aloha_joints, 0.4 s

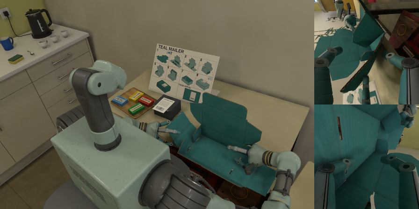R joints 33 27 -25 70 124 -90 -31, 543 -117 46, 9 89 -44, 40 37 84, 68, tips 0 -39 145, 40 23 146, -36 20 147. L joints -4 32 -8 109 106 -51 -26, 451 151 68, 55 -80 -23, -46 -6 -89, 97, tips 0 49 146, 61 -35 146, -43 -27 147. Torso joints 399. Base. Camera -177 -408 951, 53 56 -63, 66 -74 -11
[-0.070, 0.558, -0.146, 1.904, 1.851, -0.889, -0.448, 0.69, 0.000, 0.049, 0.146, 0.061, -0.035, 0.146, -0.043, -0.027, 0.147, 0.576, 0.467, -0.442, 1.226, 2.164, -1.577, -0.543, 0.48, 0.000, -0.039, 0.145, 0.040, 0.023, 0.146, -0.036, 0.020, 0.147, 0.399, 0.000, 0.000, 0.000]

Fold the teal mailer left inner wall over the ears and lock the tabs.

[-0.097, 0.366, 0.013, 1.775, 2.214, -1.200, -1.266, 0.65, 0.000, 0.049, 0.146, 0.062, -0.035, 0.146, -0.038, -0.020, 0.145, 0.570, 0.461, -0.440, 1.212, 2.162, -1.577, -0.552, 0.47, 0.000, -0.047, 0.146, 0.040, 0.023, 0.146, -0.029, 0.012, 0.145, 0.398, 0.000, 0.000, 0.000]
